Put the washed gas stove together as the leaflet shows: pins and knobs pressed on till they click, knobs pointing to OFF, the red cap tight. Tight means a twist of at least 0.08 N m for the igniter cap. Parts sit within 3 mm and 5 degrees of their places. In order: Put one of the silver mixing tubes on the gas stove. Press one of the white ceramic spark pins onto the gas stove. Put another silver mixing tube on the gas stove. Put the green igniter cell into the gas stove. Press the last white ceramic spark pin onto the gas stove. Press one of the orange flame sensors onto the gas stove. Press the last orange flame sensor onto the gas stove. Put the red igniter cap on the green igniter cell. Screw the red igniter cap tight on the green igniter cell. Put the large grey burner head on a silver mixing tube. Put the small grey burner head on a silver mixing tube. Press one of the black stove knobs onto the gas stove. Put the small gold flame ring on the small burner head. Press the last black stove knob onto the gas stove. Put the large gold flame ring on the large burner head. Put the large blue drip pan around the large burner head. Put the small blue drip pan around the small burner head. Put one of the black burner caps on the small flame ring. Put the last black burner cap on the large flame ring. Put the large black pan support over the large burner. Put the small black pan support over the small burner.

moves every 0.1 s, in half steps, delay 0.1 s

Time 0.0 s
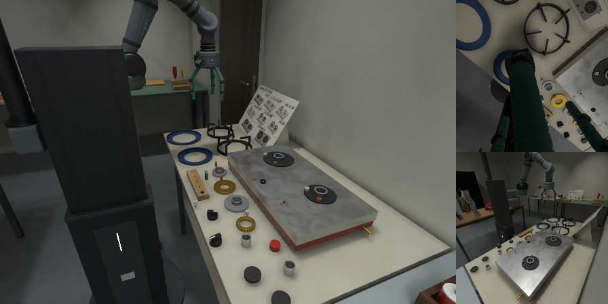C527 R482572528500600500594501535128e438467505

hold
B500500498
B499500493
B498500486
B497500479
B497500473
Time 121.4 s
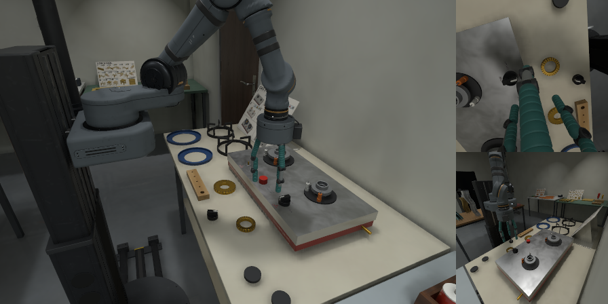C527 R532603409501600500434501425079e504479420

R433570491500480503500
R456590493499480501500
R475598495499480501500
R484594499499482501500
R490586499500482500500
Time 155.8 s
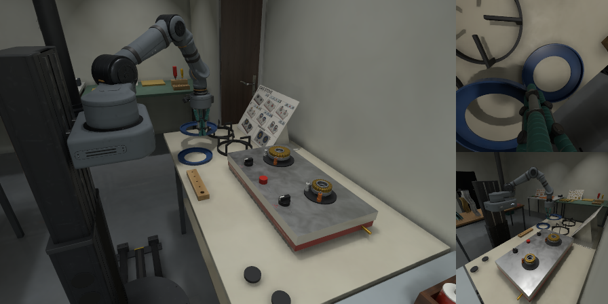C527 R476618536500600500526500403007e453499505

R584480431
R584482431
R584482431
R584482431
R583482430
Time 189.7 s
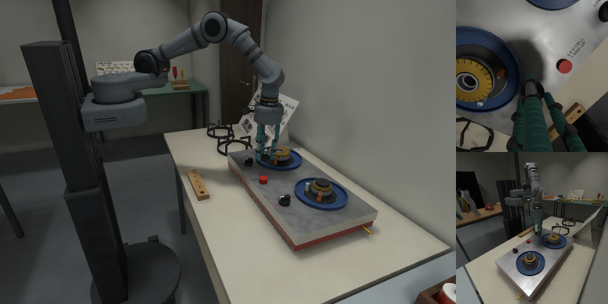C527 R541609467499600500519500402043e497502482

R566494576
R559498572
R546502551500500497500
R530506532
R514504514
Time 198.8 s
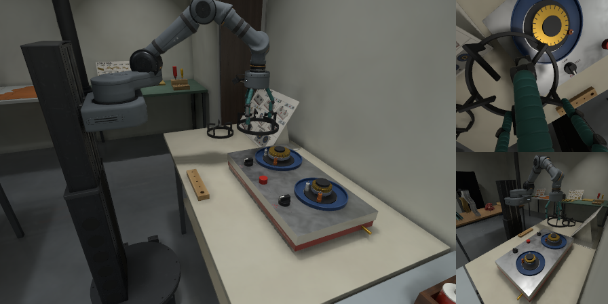C527 R535588503499600499547500412110e484487502

R562496415
R560504416500504497500
R553528429
R545554443
R524572467
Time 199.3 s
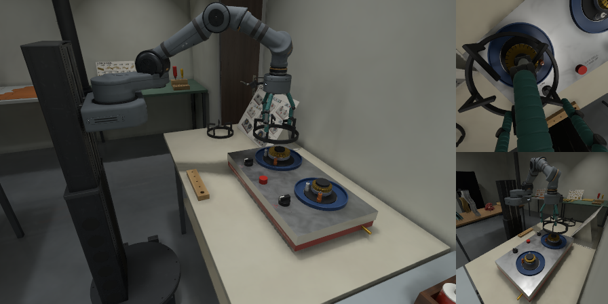C527 R549590483499600499545499411110e495494490

R510574487
R500558500501500499500
R497536503
R500516503
hold
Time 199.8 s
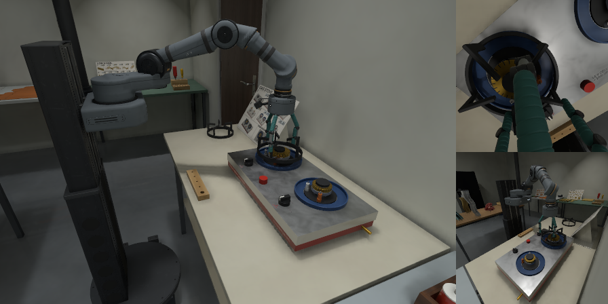C527 R552608478499600499545499411110e501506486

hold
hold
R497494500503500497500
hold
hold
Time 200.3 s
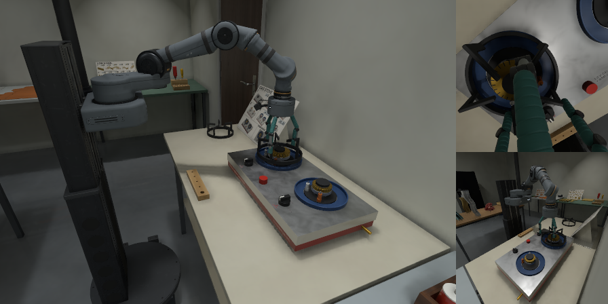C527 R552608478500600499545499411110e501505486

R499502501e500514503
R499508501e501514501
R499512501
R500510500503500497500
R497512500
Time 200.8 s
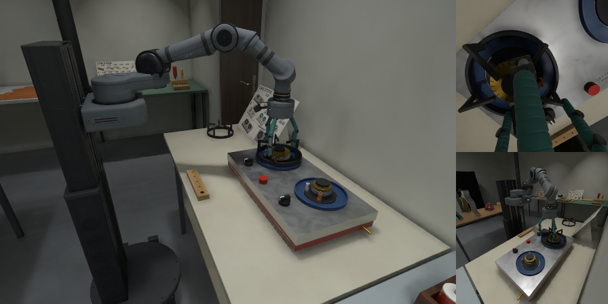C527 R552611478500600499545500411110e501508486

R499512499
R499508501
hold
R500496500
hold
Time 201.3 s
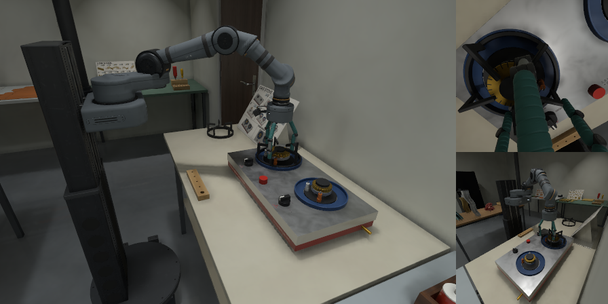C527 R552614478500600500545500411110e501510486

hold
R500502500500500500510
hold
hold
hold
hold
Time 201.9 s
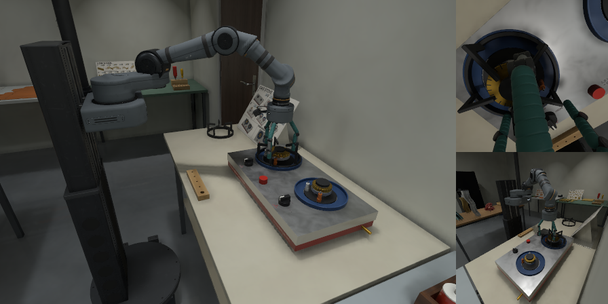C527 R552614478500600500545500411121e502510486

hold
R500482500
R499462501500500500489
R497438503
R494424509500500500500
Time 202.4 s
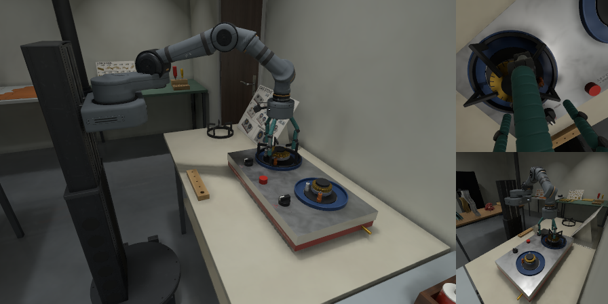C527 R552607479500600500545500411113e500505486

R483422528
R469432554
R458458577
R451484589
R448498592
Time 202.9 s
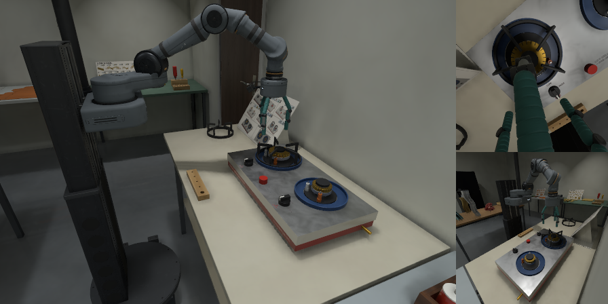C527 R543593494501600500545499411110e490492497

R448502592
R448504592500498500500
R450506591500496500500
R450510591e465500558
R453516591501496501500e466506557
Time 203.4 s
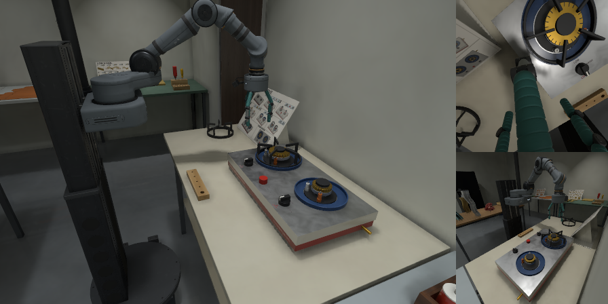C527 R530594519501600500547499412110e479489513

R450520591
R450520588499496501500
R450522591
R451522589501496501500
R450522591
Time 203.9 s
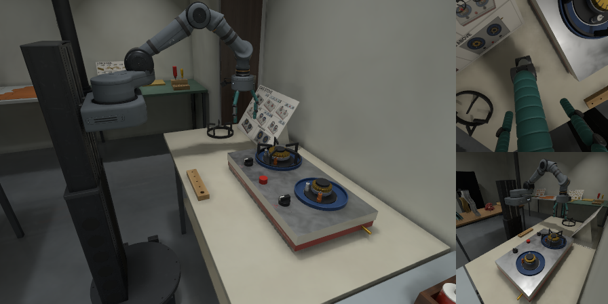C527 R518599540500600499549499413110e473490525

R451520589500496500500
R450520591500496500500
R448522592
R451522589503496500500
R450522591
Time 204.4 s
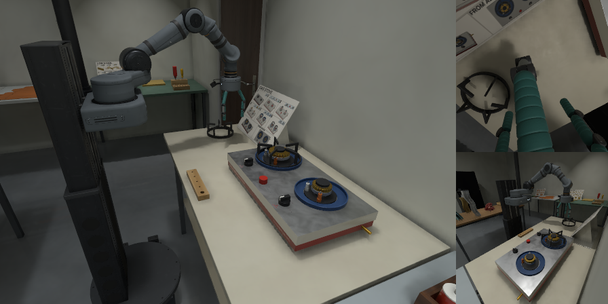C527 R504605567500600500552500415110e464495543

R451522589
R451522589500498500500e465536553
R451528589
R454538581501498499500
R467554560
